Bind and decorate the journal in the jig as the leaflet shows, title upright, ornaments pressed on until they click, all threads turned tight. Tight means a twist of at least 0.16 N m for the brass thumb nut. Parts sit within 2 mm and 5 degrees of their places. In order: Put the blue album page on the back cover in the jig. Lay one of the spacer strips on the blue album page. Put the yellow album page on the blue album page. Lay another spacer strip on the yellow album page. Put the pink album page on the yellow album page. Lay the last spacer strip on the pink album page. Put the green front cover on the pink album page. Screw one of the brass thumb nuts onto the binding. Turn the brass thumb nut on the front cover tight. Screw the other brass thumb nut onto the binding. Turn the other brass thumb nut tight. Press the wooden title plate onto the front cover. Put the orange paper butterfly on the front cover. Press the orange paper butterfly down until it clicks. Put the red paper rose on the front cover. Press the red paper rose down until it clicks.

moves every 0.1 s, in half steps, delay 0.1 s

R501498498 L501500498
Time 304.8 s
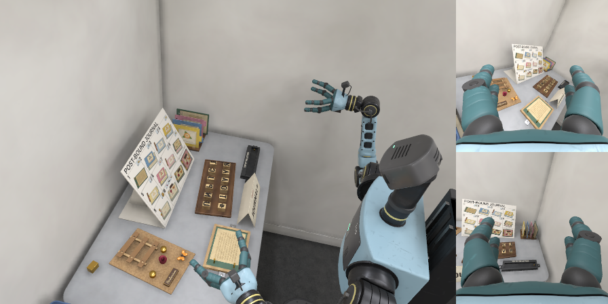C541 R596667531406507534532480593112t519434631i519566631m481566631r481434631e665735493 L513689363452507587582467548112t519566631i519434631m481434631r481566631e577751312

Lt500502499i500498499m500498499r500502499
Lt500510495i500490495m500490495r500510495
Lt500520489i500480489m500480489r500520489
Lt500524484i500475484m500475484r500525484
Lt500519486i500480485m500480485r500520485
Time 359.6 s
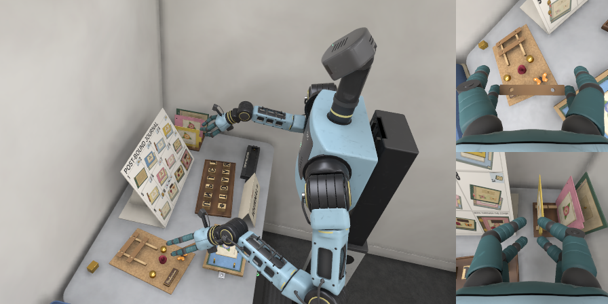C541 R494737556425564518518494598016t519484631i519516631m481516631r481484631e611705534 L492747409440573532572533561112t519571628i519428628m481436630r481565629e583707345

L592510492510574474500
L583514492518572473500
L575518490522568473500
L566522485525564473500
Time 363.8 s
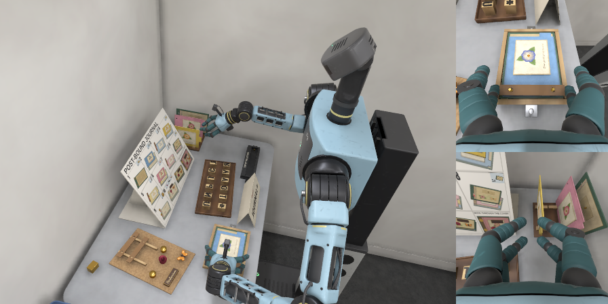C541 R494737556425564518518494598016t519484631i519516631m481516631r481484631e611705534 L523765408514565575598501481112t519571628i519428628m481436630r481565629e567690327

L496500500
L498500496
L500502496
L504504498
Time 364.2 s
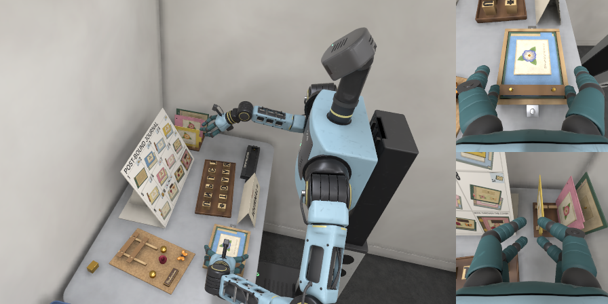C541 R494737556425564518518494598016t519484631i519516631m481516631r481484631e611705534 L522765408514565575598500481112t519571628i519428628m481436630r481565629e567691327

L504508500
L503510502
L502510501
hold
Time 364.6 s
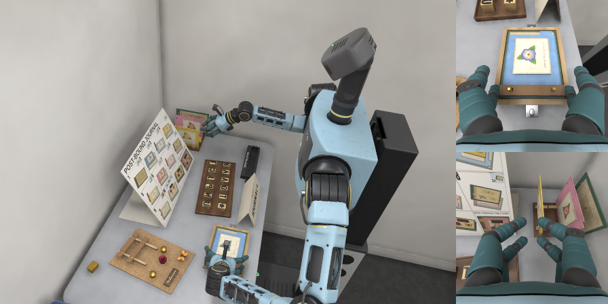C541 R494737556425564518518494598016t519484631i519516631m481516631r481484631e611705534 L522766408514565575598500481112t519571628i519428628m481436630r481565629e567691328

hold
L503500499
hold
hold
Lm500502501r500498501
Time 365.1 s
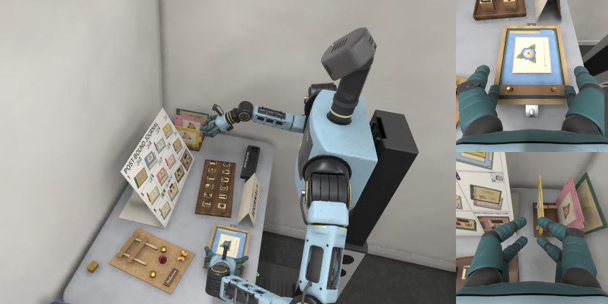C541 R494737556425564518518494598016t519484631i519516631m481516631r481484631e611705534 L522767408514565575598501481112t519571628i519428628m481436630r481565629e567692328

Lm500501500r500501500
Lt500502499i500498499m500498500r500502500
Lt500503498i500497498m500496500r500503500
Lt500501499i500501500
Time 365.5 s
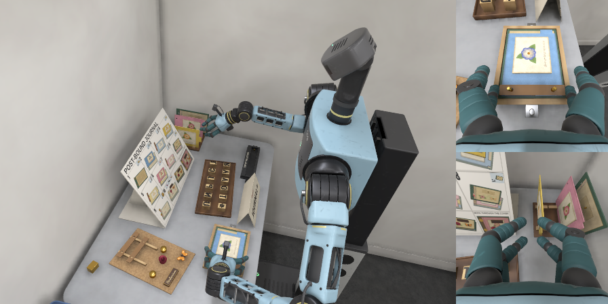C541 R494737556425564518518494598016t519484631i519516631m481516631r481484631e611705534 L522767408514565575598500481112t519572628i519428628m481435630r481566629e567692328

Li500501501m500498500r500502500
Li500502501
R502500501m500499500
R499504506
R494508515
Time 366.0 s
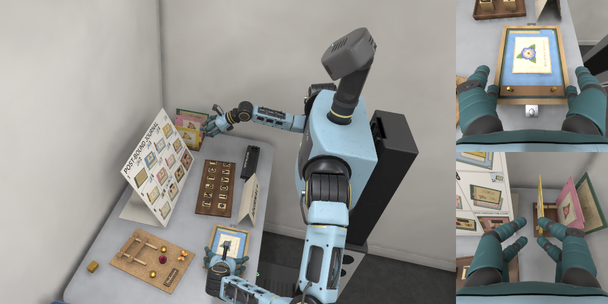C541 R494737556425564518518494598016t519484631i519516631m481516631r481484631e611705534 L522767408514565575598500481112t519573627i519429628m481432630r481569629e567692328

R487516527497498501500
R481524537
R477530540495496501500
R475530539
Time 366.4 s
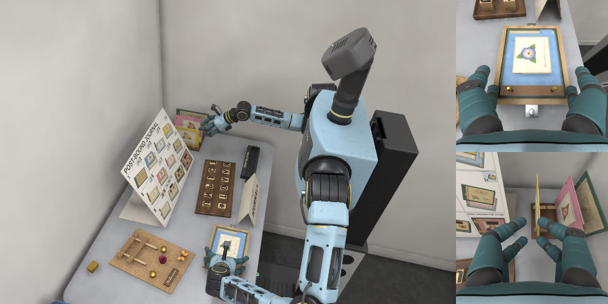C541 R492740560425564517518495598016t519484631i519516631m481515631r481484631e608704536 L522767408514565575598500481112t519573627i519429628m481432630r481569629e567692328

R474530529
R474530517
R473528510
R475526504
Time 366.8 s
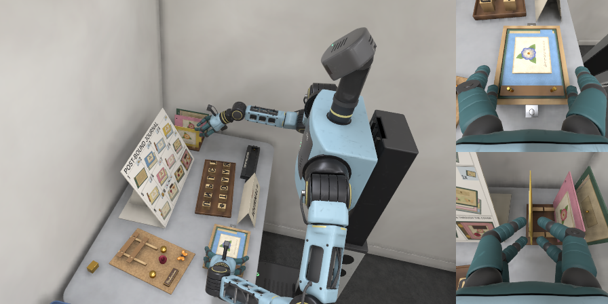C541 R487745566425564514516497599016t519484631i519516631m481515631r481484631e602703538 L522767408514565575598500481112t519573627i519429628m481432630r481569629e568692328

R479520504
R486512501
R493506501
hold
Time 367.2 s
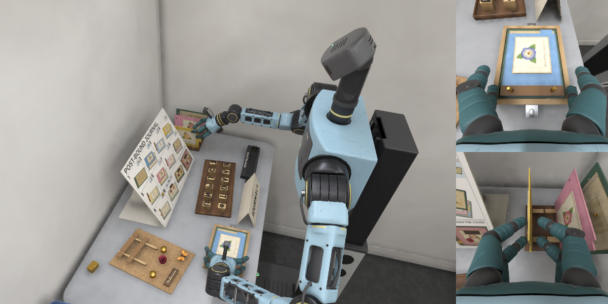C541 R483749567425564515516497599016t519484631i519516631m481515631r481484631e598704538 L522767408514565575598500481112t519573627i519429628m481432630r481569629e568692328

hold
hold
Rt500505500i500496501m500494500r500506500
hold
Rt500505500i500495500m500494500r500506500
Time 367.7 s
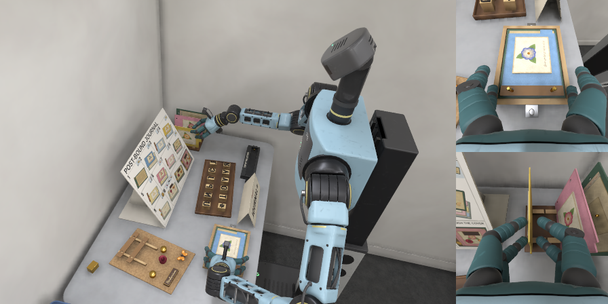C541 R483750567425564515516497599012t519486631i519515631m481513632r481487632e597704537 L522767408514565575598500481112t519573627i519429628m481432630r481569629e568692328

Rt500505500i500494500m500494500r500506500
Rt500505500i500494500m500494500r500506500
Rt500505500i500494500
Rt500503500m500497499r500502499
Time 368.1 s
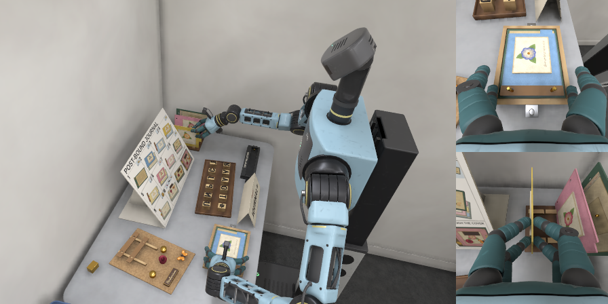C541 R483750567425564515516497599001t519492631i519509632m481508632r481492632e597704537 L522767408514565575598500481112t519573627i519429628m481432630r481569629e568692328

Rt500508496i500488494m500486493r500514493
Rt500515491i500477486m500475485r500525485
Rt500520487i500470479m500468478r500532478
Rt500516490i500474483m500472482r500527482
Rt500512493i500480488m500477487r500522487
Lt500502499i500497499m500493496r500506497
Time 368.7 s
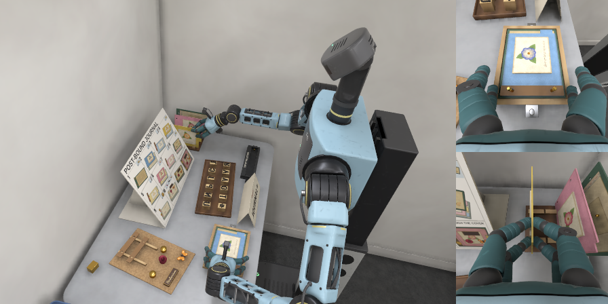C541 R483750567425564515516497599000t519494630i519507631m481506631r481494631e597704537 L522767408514565575598500481112t519573627i519429628m481432630r481569629e568692328

R502494501 L502490501m500491494r500507496
R502486501497500501500t500513494 L502478501t500501499m500493495r500505497
R503472502 L500460500498500503500i500499499m500498498
R503456502496500500500 L501444503498504508500m500501500
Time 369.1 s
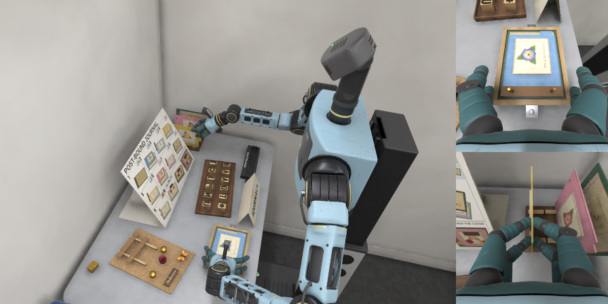C541 R483749567425564514516497599000t519494630i519507631m481506631r481494631e597704538 L522765408514565575598500481112t519574626i519426627m481425626r481574626e567691327

R502434504497500501500 L499436511500512521500m500501501
R501416503497500501500 L496434519498520536500
R502400501 L492440530497532558500
R503392499t500514493i500478487m500476485r500523486e504474530 L489446540495542578500
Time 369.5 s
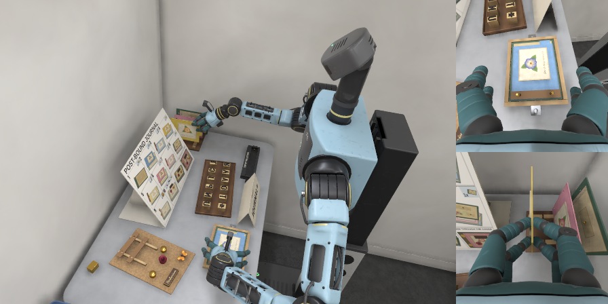C541 R483739567425564513517499599000t519494630i519507631m481506631r481494631e598702540 L522756410511567573596511476112t519574626i519426627m481426626r481574626e566685323

R502386497t500516492i500476485m500473483r500526484 L488450546493550588500
R503384490502502501500t500517490i500473482m500471480r500528481 L486452549489554593500
R506382478503504502500t500518489i500472481m500470479r500530480 L485452551484558592500
R509382464506508501500 L485454551483560591500
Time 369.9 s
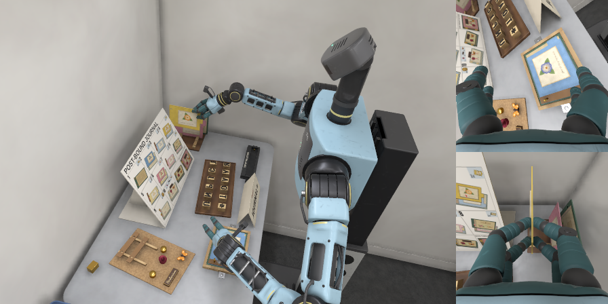C541 R483720567425564513517499599000t519494630i519507631m481506631r481494631e598698545 L519747417496573569570551450112t519574626i519426626m481426626r481574626e565682322

R512382447509510500500t500518490 L483454550478562591500
R514384434512512500500e473484515 L483454550475564589500
R518390420512512500500e465482517 L483454550471566587500
R520398412509510500500 L483454550468566585500
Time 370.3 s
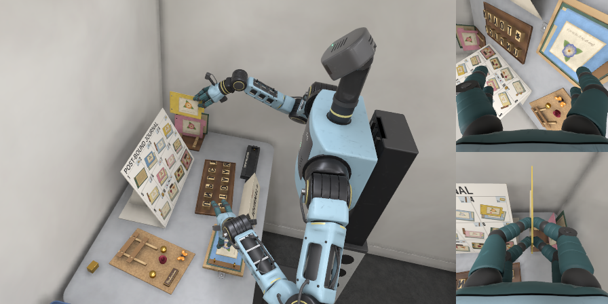C541 R485700559426564521522494597000t519494630i519507630m481506631r481494631e596696547 L516739426480574564512566426112t519574626i519426626m481426626r481574626e563686324

R524412401505504499500 L482452552464568583500
R525426392499498497500 L482452552462570582500
R527446384491490495500 L482452552459572580500
R528464382483482493500 L484452553457572579500
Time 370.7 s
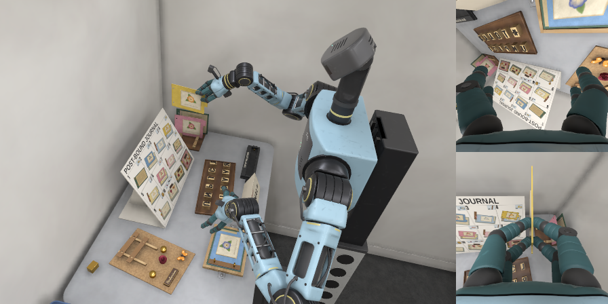C541 R488684543427563526526490596000t519494630i519507630m481506631r481494631e588693549 L512731435468574559451540423112t519574626i519426626m481426626r481574626e556692331

R527486384474472492500e469512482 L484452553455574578500
R527504389468464491500 L483452555455576575500
R524520401462458490500 L481452554451578573500
R522530413458454490500 L481452554449578573500
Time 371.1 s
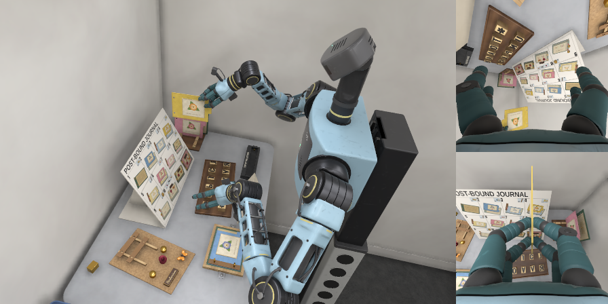C541 R493680523427568508513502599000t519494630i519507630m481506631r481494631e581695546 L509723444458571556414489450112t519574626i519426626m481426626r481574626e545695339

R518540425455454490500 L481452554449578573500
R515546433455454490500 L481452554450578571500
R514556439455454490500 L482454552451578569500
R513566441457454491500 L482458552454574564500
